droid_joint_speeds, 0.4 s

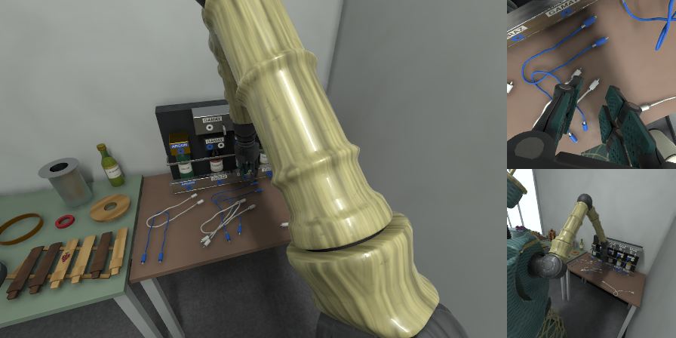R joints 136 8 -28 106 20 -29 26, 671 -537 186, 3 -10 -99, -93 -37 1, 34. Torso joints 639. Base. Head -42 37. Camera 114 -59 761, 59 -53 -60, -67 -74 0

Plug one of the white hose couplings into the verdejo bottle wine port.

[-0.45, -0.09, 0.01, -0.22, 0.44, 0.01, 0.71, 0.70, 0.000, 0.000, 0.000, -0.002, 0.00, 0.00]
